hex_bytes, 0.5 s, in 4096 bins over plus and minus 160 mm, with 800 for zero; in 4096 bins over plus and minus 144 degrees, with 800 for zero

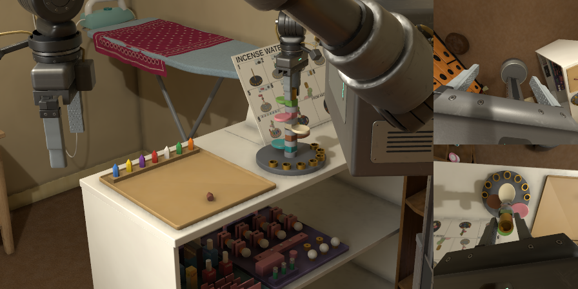R 195 694 1924, 0 100 0, -55 0 -83, 36. L -220 387 907, 0 100 0, 2 0 100, 110. Camera 1688, -1 40 92, 100 3 0

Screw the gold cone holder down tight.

7FF7FC8047FF7FF477AB6800802800800800800000
